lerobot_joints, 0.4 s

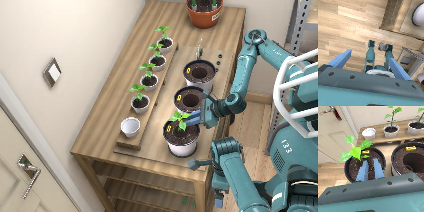R joints 82 50 -97 137 -161 77 88, 465 -128 997, 83 14 -55, 17 -99 0, 18. L joints 163 43 -133 132 -43 75 -118, 279 178 1125, 0 0 -100, -1 -100 0, 110. Torso joints 403. Base. Camera 227 649 2111, 26 -57 -78, -95 -29 -11
{"right_j1.pos": 81.6, "right_j2.pos": 50.2, "right_j3.pos": -97.3, "right_j4.pos": 136.7, "right_j5.pos": -161.0, "right_j6.pos": 76.8, "right_j7.pos": 87.8, "right_grip.pos": 16, "left_j1.pos": 162.7, "left_j2.pos": 43.5, "left_j3.pos": -132.9, "left_j4.pos": 132.5, "left_j5.pos": -43.4, "left_j6.pos": 74.9, "left_j7.pos": -117.9, "left_grip.pos": 100, "t1.pos": 402.5, "forward.pos": 0.0, "left.pos": 0.0, "turn_left.pos": 0.0}

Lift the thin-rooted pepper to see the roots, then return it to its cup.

{"right_j1.pos": 86.7, "right_j2.pos": 64.6, "right_j3.pos": -97.8, "right_j4.pos": 129.2, "right_j5.pos": -152.6, "right_j6.pos": 55.4, "right_j7.pos": 74.7, "right_grip.pos": 16, "left_j1.pos": 162.7, "left_j2.pos": 43.4, "left_j3.pos": -132.9, "left_j4.pos": 132.3, "left_j5.pos": -43.3, "left_j6.pos": 75.0, "left_j7.pos": -118.0, "left_grip.pos": 100, "t1.pos": 401.7, "forward.pos": 0.1, "left.pos": 0.1, "turn_left.pos": 0.0}
